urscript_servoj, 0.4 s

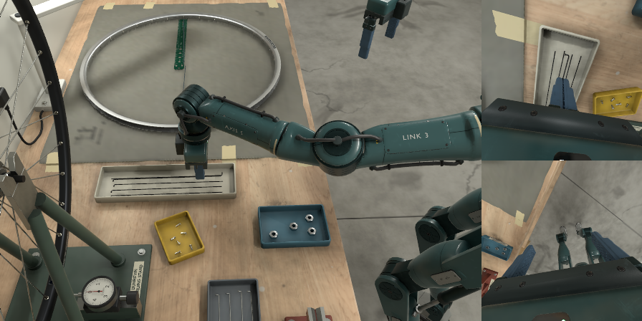R joints 104 3 -82 83 103 -100 82, 412 64 263, 0 0 -100, 0 -100 0, 110. L joints 69 41 -49 33 59 -91 -149, 570 504 45, -1 0 -100, -70 71 0, 1. Torso joints 440. Camera 53 930 796, 46 -51 -73, -74 -68 0
servoj([1.8135, 0.0500, -1.4272, 1.4418, 1.7942, -1.7523, 1.4292]) # right
rq_move(0) # right
servoj([1.2024, 0.7070, -0.8480, 0.5815, 1.0260, -1.5936, -2.5962]) # left
rq_move(254) # left
set_torso([0.440])

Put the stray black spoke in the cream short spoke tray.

servoj([1.1890, 0.7169, -0.8453, 0.6049, 1.0276, -1.5925, -2.5835]) # left
rq_move(255) # left
